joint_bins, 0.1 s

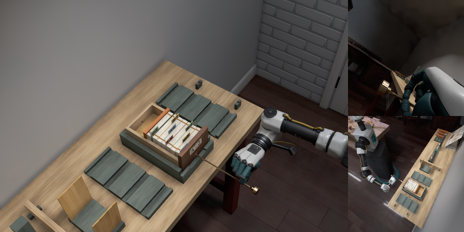R joints 9 47 67 132 -88 -95, 398 -324 917, 21 72 -66, 24 62 75, 0, tips 19 38 106, 21 51 108, 6 45 62, -10 43 56, -22 42 51. Torso joints 416. Base. Camera 305 369 2123, 26 -58 -78, -94 -34 -6

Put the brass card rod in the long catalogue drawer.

138 125 128 109 128 137 0 128 128 128 128 128 128 128 128 128 128 128 128 128 128 128 128 128 128 128
